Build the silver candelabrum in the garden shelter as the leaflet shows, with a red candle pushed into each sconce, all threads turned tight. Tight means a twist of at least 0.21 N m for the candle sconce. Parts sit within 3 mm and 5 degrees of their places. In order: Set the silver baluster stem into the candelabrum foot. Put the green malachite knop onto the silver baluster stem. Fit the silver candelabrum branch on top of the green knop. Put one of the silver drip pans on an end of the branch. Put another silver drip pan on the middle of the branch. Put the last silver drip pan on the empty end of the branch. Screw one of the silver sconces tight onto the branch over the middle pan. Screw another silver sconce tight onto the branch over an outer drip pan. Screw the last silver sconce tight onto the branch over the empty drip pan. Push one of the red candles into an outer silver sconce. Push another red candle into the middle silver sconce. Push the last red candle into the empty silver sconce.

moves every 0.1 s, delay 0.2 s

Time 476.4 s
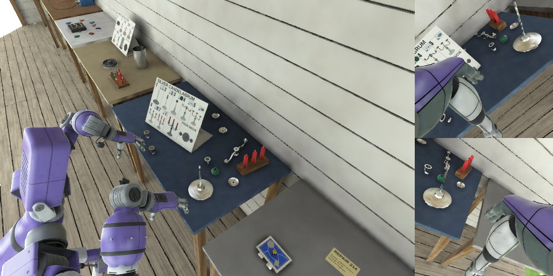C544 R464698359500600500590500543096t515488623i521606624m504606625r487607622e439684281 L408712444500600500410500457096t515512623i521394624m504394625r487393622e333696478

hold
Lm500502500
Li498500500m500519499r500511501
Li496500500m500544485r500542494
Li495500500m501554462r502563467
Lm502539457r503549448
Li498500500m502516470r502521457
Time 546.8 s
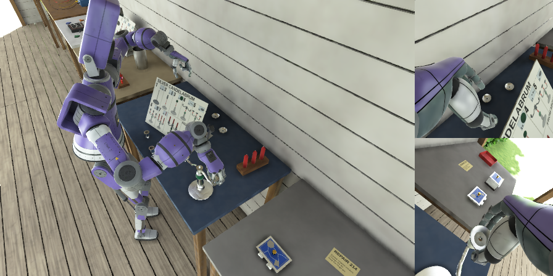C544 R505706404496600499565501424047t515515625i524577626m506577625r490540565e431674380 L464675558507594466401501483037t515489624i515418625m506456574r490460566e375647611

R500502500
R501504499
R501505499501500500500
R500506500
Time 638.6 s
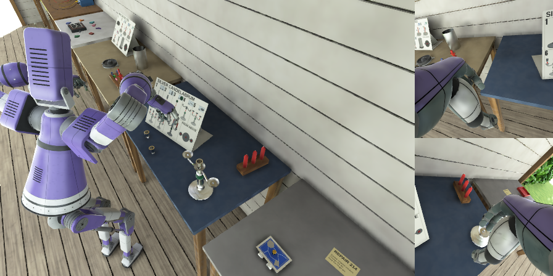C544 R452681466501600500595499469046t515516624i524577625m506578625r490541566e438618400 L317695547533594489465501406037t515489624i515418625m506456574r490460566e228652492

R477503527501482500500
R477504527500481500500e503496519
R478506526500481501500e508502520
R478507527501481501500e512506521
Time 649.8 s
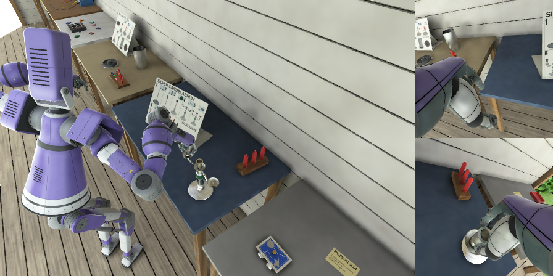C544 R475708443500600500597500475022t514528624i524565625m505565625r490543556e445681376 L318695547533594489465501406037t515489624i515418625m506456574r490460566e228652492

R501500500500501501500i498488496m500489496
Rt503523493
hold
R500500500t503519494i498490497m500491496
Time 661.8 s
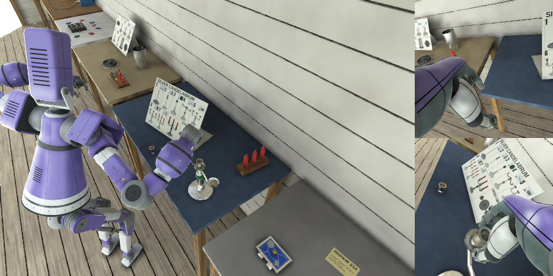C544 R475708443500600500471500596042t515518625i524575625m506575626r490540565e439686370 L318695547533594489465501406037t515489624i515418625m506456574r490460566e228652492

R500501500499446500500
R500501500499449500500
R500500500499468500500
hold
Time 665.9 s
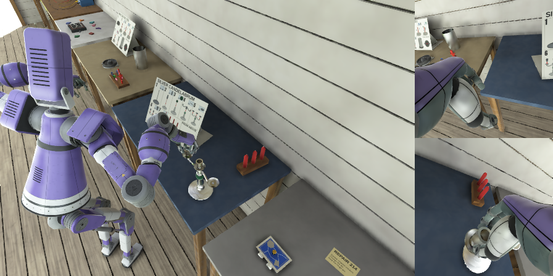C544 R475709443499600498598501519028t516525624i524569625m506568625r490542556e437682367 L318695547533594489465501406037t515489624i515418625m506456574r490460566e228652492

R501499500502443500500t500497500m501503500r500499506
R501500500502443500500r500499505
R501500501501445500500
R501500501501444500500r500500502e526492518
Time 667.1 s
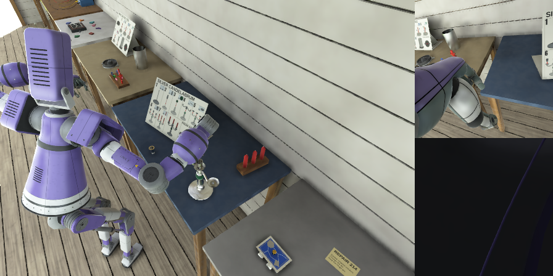C544 R475708443500600501410500544042t515518624i524575625m507576625r490540566e452679384 L318695548533594489465501406037t515489624i515418625m506456574r490460566e228652492

hold
R500500500500500500500
hold
hold
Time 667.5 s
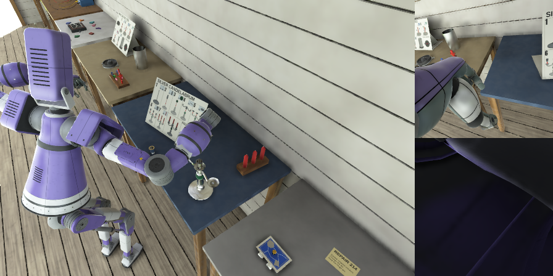C544 R475708443500600500401500517042t515518624i524575625m507576625r490540566e455676389 L318695547533594489465501406037t515489624i515418625m506456574r490460566e228652492

Rt500503500i500498500m500497500
R500500500500501500500t500508500i500492500m500491500
R500500500500502500500t500512500i500489500m500488500
R500500500500502500500t500511500i500489500m500493500
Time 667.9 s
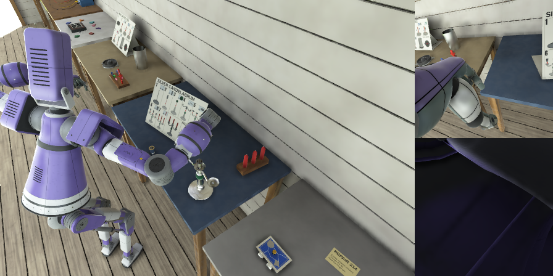C544 R475708443500600500401500517039t515520624i524574625m507574625r490540566e455676389 L318695547533594489465501406037t515489624i515418625m506456574r490460566e228652492

R500500500500504500500t500505499i499499500m500498499
R500500500500509500500t501515495i499496498m499493496r500500498e497500494
R500500500500525500500t502518494i499494498m499491496r500500497
R499500500500542500500i499494498r500500497
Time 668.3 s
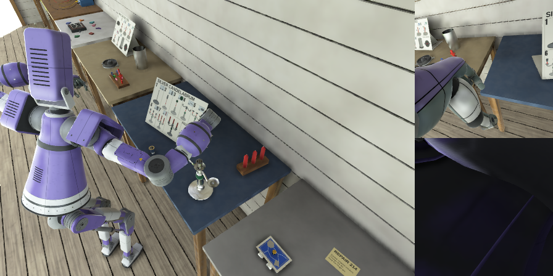C544 R475708443500600500403500522025t515526625i524566625m507567625r490540566e455676388 L318695548533594489465501406037t515489624i515418625m506456574r490460566e228652492

R499499500500550500500t502519495i499491498m500490497r500500497e476515469
R499499500500553500500t502520494m500489497r500500497
R499499500500555500500t502523493i499490497m500488496r500500497
R500500500501556499500t503526491i498489497m499487495r500500497e465514469
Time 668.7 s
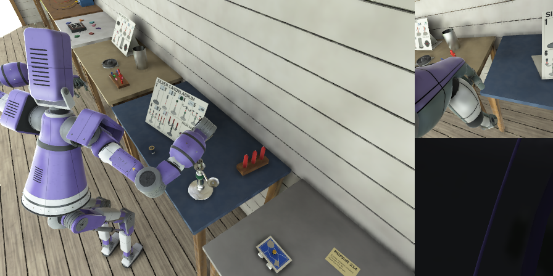C544 R475709443500600499434501575023t515528624i524565625m506566625r490540562e448681379 L318695547533594489465501406037t515489624i515418625m506456574r490460566e228652492

R500500500501556499500t504527490i498489496m499486494r500501497
R500499500501556500500
R500499500501555500500i498488496
R500500500500555500500r500501499
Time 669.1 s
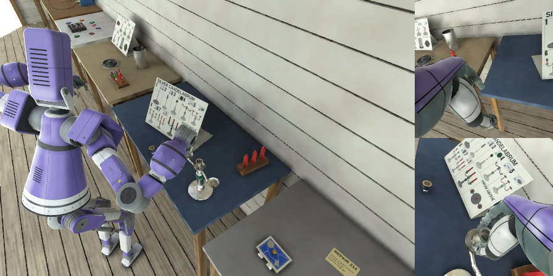C544 R475709443500600499511501599022t515528624i524565625m506566625r490541558e434686366 L317695547533594489465501406037t515489624i515418625m506456574r490460566e228652492

R500499500500555500500
R500500500501556500500e513496509
R500500500501555500500r499501499
R501499500500556500500t502525491m500487495
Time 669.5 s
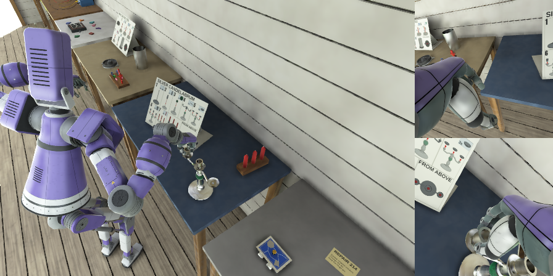C544 R475709443500600499580501559022t515529624i524566625m506566625r490542556e429685362 L317695548533594489465501406037t515489624i515418625m506456574r490460566e228652492

R501499500500553500500
R501499500500549500500
R501499500499530500500e524487524
R500499500499511500500
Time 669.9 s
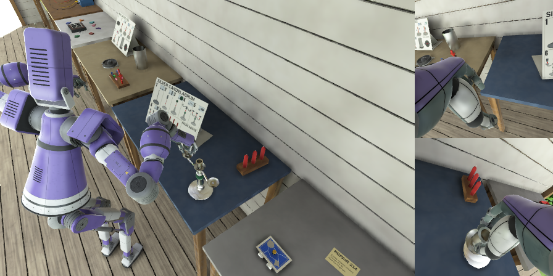C544 R475709443500600501599500483022t515528624i524565625m506566625r489543556e442680372 L318695548533594489465501406037t515489624i515418625m506456574r490460566e228652492

hold
Rt503524492i498489497
Rt502518494i498491497m500490496
R500499499499499501500t500506498i499497499m500497499
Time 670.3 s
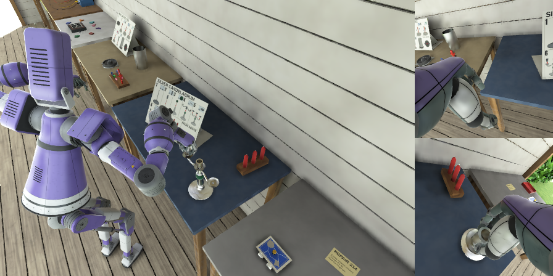C544 R475709443500600500594500466022t515528624i524565625m506566625r489543556e448677378 L318695548533594489465501406037t515489624i515418625m506456574r490460566e228652492

R500499499500495501500t500499500i500501500m500501500
R500500499500476500500m500501500
R500500499500456500500t500499500i500502500m500502500e467513468
R499499499500447500500t499499500i500502500m500502500
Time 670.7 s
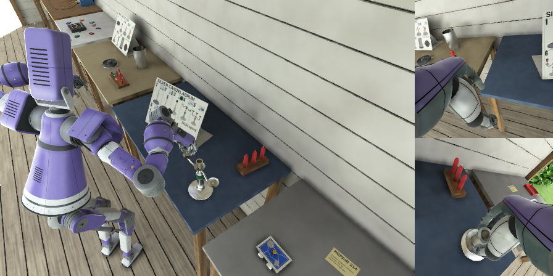C544 R475709443499600500597500474026t515526624i524567625m506567625r489543556e447677377 L318695548533594489465501406037t515489624i515418625m506456574r490460566e228652492

R500500499500444500500t499494500i500506500m500505500r500499502e462516472
R500500500501443500500t500492500i500509500m500507500r500499505
R500500500501444500500t500494500i500507500r501497506
R501500500501445500500i500502500r501498506
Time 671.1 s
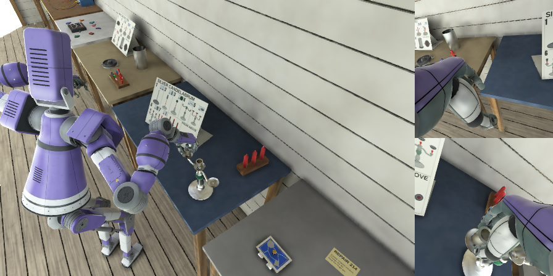C544 R475709443499600498587502550034t515522624i524572625m506571626r489542557e433684364 L318695547533594489465501406037t515489624i515418625m506456574r490460566e228652492

R501500500501446500500r500499505
R500500500501445500500
R500500500501444501500r500500502
R500500501500444500500
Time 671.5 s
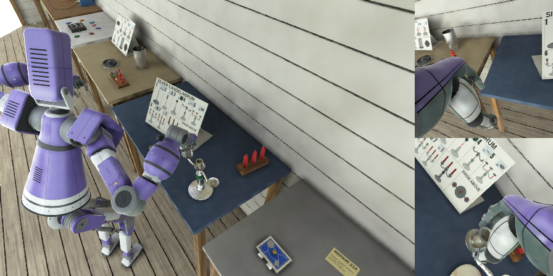C544 R475709443500600499522501597042t515518624i524576625m506575626r490540564e430688363 L318695547533594489465501406037t515489624i515418625m506456574r490460566e228652492

R500500501500445500500e533483527
R500500500499444500500
R500500500499445500500
R500500501499445500500
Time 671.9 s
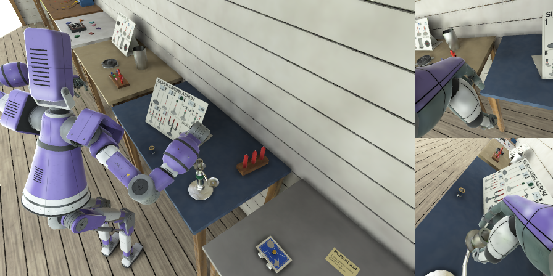C544 R475708443500600500444500583042t515518624i524576625m506575626r490540566e443684373 L318695547533594489465501406037t515489624i515418625m506456574r490460566e228652492

R501501501499450500500
R500500500499469500500
hold
hold
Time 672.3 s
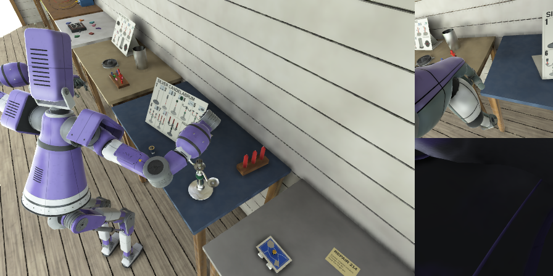C544 R475708443500600501402500521042t515518624i524576625m506575626r490540566e454677387 L318695548533594489465501406037t515489624i515418625m506456574r490460566e228652492

hold
Rt500503500i500498500m500497500
Rt500508500i500492500m500491500
R501500500500501500500t500512500i500489500m500488500
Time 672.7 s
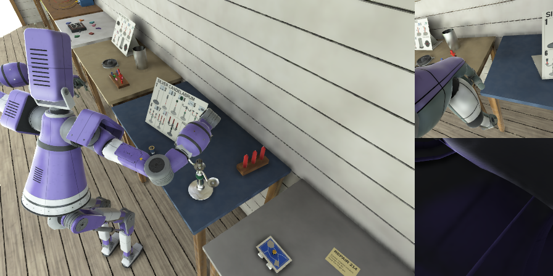C544 R475708443500600500401500517042t515518624i524576625m506575626r490540566e455676389 L318695547533594489465501406037t515489624i515418625m506456574r490460566e228652492

R501500500500502500500t500511500i500489500m500494500
R500500500500504500500t500498500i500495500m500495500
R500500500500509500500t501504499i499499500m500496499
R500501500500525500500t502516495i499494498m500491496r500501498e490505484
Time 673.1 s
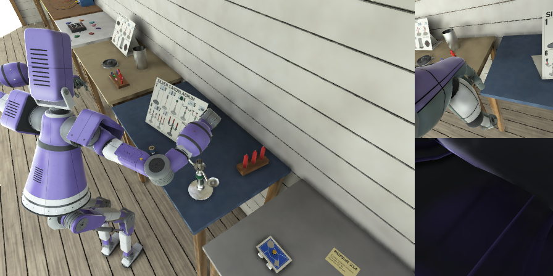C544 R475708443500600500402500519025t515526625i524565626m506566626r490540566e455676389 L318695547533594489465501406037t515489624i515418625m506456574r490460566e228652492

R501501500500542500500t503527491i498489496m500488494r500500497
R500500499500551500500t503529490i498487496m500486494r500500497
R500500499501554500500i498487496m499486494r500500497e471520468
R500500499501555500500t504528490r500500497
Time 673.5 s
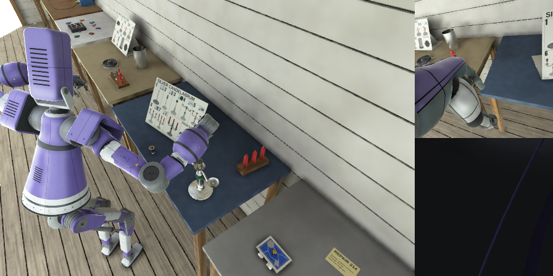C544 R475709443500600499420500561022t514527624i524565625m506565625r490540563e451679382 L318695548533594489465501406037t515489624i515418625m506456574r490460566e228652492

R500500499500555500500r500500497e467513471
R500500500500555500500t504526491r500501497
R500500500500555499500
R500499500501556499500t504524492i498488496m500487495r500501498e476499482
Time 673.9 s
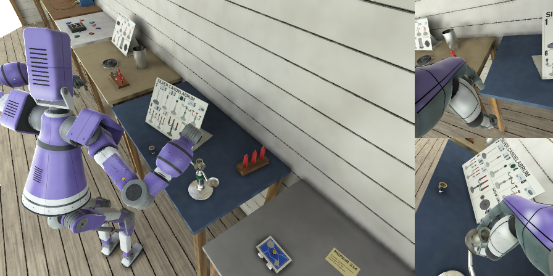C544 R475709443500600499490501600022t514528624i524565625m505565625r490540560e438686369 L318695547533594489465501406037t515489624i515418625m506456574r490460566e227651492

R500500500501556499500m500488495r500501498
R500500500501555500500t504523492i498489496
R500500500500554500500t503523493r500501499e513494507
R500500500500555500500
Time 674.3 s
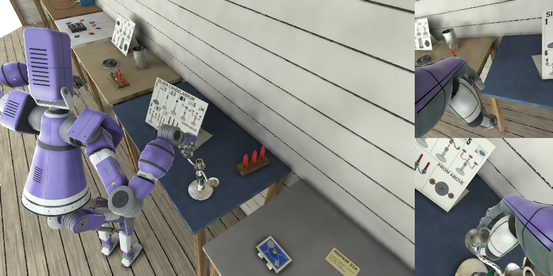C544 R475709443500600499567501574022t515528624i524565625m506565625r490542557e429686362 L317695547533594489465501406037t515489624i515418625m506456574r490460566e228652492

R500500500500556500500
R500500500500553500500
R500500500499548500500
R500499500499530500500
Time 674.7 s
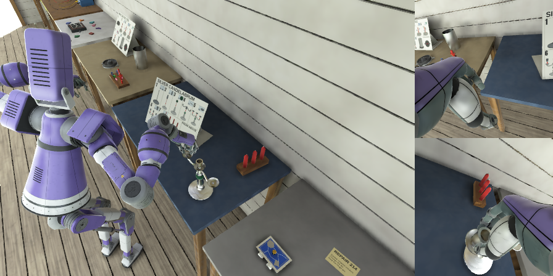C544 R475709443499600500600501502022t515527624i524565625m506565625r490543556e438682368 L317695548533594489465501406037t515489624i515418625m506456574r490460566e228652492

R500499500499511500500t503524492i498488497
hold
hold
R500500500499499500500t503518495i499491498m500491497
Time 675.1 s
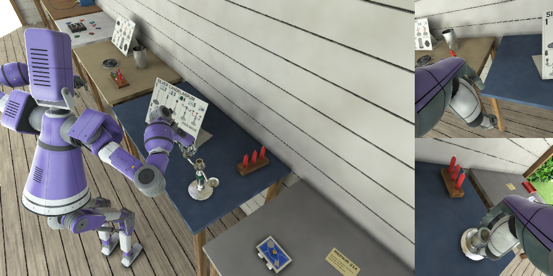C544 R475709443500600500594500466022t514527624i524565625m506565625r490543556e448678378 L318695548533594489465501406037t515489624i515418625m506456574r490460566e228652492

R500500500500494500500t501506499i499497499m500497499
R500500500500476500500t500499500i500501500m500501500e483503481
R500500500500458500500i500501500m500501500
R500500500500449500500t500499500i500502500m500502500
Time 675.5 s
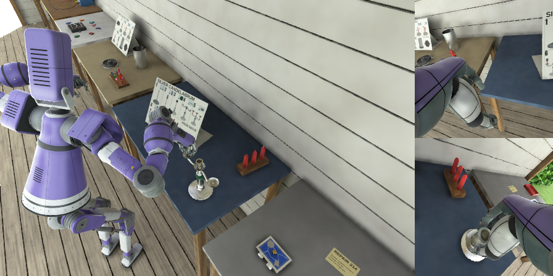C544 R475709443500600500596500474024t515526624i524566626m506565626r490543556e447678377 L318695548533594489465501406037t515489624i515418625m506456574r490460566e228652492

R500500499500446500500t499498500i500502500m500502500
R500500499500446500500t499495500i500505500m500506500r500499501e469515479
R500500500501446500500t500493500i500508500m500508500r500499505
R500500500501448500500i500506500r500498506
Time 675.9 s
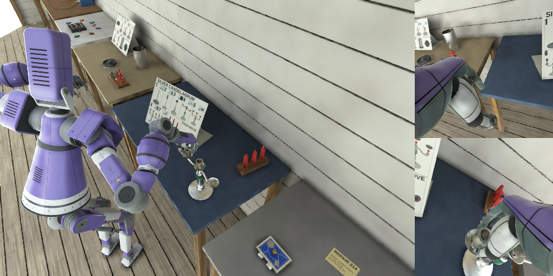C544 R475709443499600499588501547029t515524624i524568626m505568626r490543556e433684365 L318695547533594489465501406037t515489624i515418625m506456574r490460566e228652492

R500500500501448500500m501503500r500498506
R501500500501448501500t500499500r500499505
R501500500500448501500
R500500501500446500500
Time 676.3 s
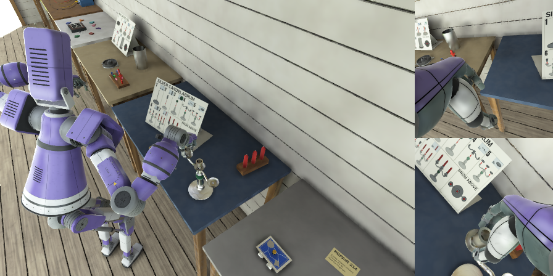C544 R475709443500600500529500596042t515518624i524575626m506575626r490540563e430688363 L318695547533594489465501406037t515489624i515418625m506456574r490460566e227652492

R500500501500446500500r500500501
R500500500500447500500
R500500500500446500500e530479529
R500501500499447499500
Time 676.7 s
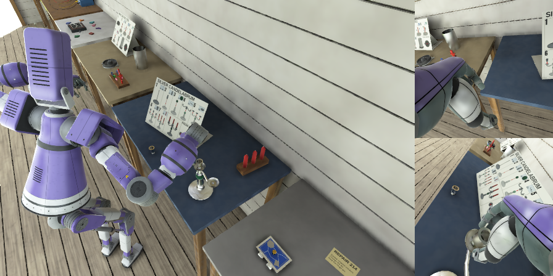C544 R475709443500600500452500588042t515518624i524575626m506575626r490540566e441686372 L318695547533594489465501406037t515489624i515418625m506456574r490460566e228652492

R500501500499451499500
R500500500499470500500
hold
R500500499499498500500
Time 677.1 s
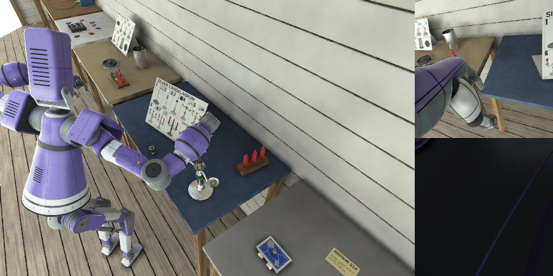C544 R475709443500600501406500533042t515518624i524575626m506575626r490540566e452678385 L318695548533594489465501406037t515489624i515418625m506456574r490460566e228652492

R500500500
hold
hold
hold
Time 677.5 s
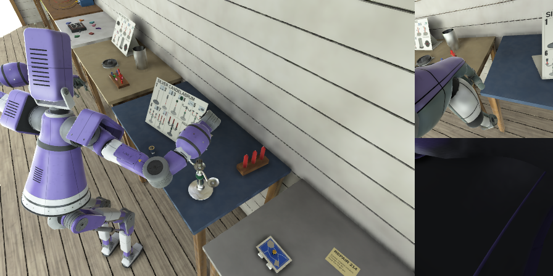C544 R475709443500600500404500529042t515518624i524575626m506575626r490540566e454677387 L318695547533594489465501406037t515489624i515418625m506456574r490460566e228652492

Rt500506500i500493500m500493500
R500500499500501500500t500512500i500488500m500488500
Rt500512500i500487500m500487500
R500500500500502500500t500510500i500493500m500494500
R500500500500504500500t501506498i499496498m500495497
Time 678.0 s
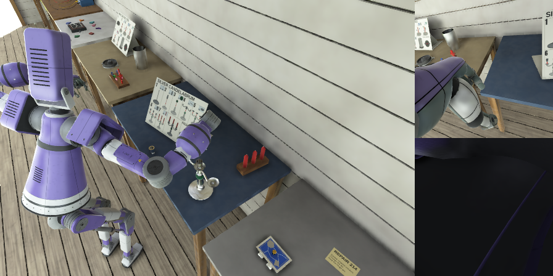C544 R475709443500600500404500530030t515523625i524569626m506569626r490540566e454677386 L318695547533594489465501406037t515489624i515418625m506456574r490460566e228652492

R500501500500509500500t502518494i498491497m499490495r500501498
R500501500500526500500t504529489i497486495m499485493r500500497
R500500500500544500500t504530488i498486495m499485493r500500497e479515473
R500499500500552500500t504531487i497484494m499484492r500500497
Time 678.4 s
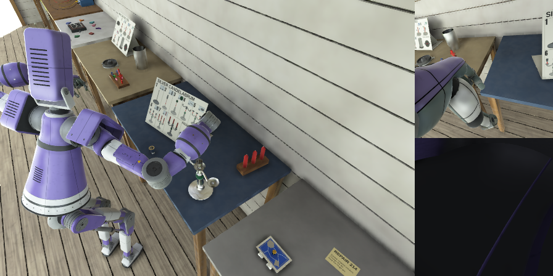C544 R475709443500600500407500536023t514526625i524564626m507565626r490540565e453678385 L318695548533594489465501406037t515489624i515418625m506456574r490460566e228652492

R500499499500553500500r500500497e470515469
R500499500501553500500m500484493r500500497
R500499500501552499500t504530488r500501497
R500499499501541499500r500501497
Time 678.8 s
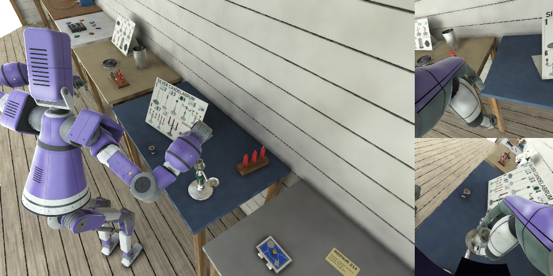C544 R475709443500600499453501588021t515528624i524564625m505565625r490541561e443684373 L318695547533594489465501406037t515489624i515418625m506456574r490460566e228652492

R500499499500529500500t503529489i498485495r500501497
R500499500500524500500e489499492
R500499500500523500500
R500499499500523500500t504528490m499485494r500501499
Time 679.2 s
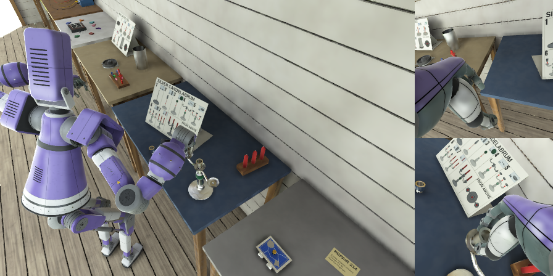C544 R475709443500600500514500599022t515528624i524564625m507565625r490542557e432688365 L318695548533594489465501406037t515489624i515418625m506456574r490460566e228652492

R500499499500523500500t504527490i497486495
R500499499500523500500
R500499499500523500500r500501500e498493498
R500499499500524500500
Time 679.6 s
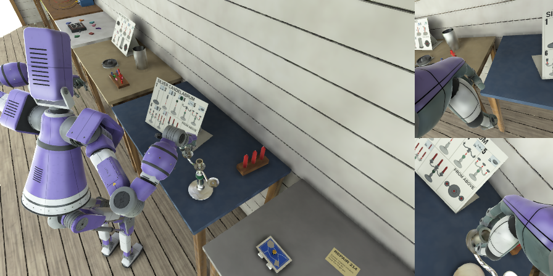C544 R475709443500600500547500588022t513528624i524564625m507566626r490543556e429688362 L318695548533594489465501406037t515489624i515418625m506456574r490460566e227651492

R501499499500524500500
R501499499499523500500t508526490
R500500499499523500500
R500500499500524500500
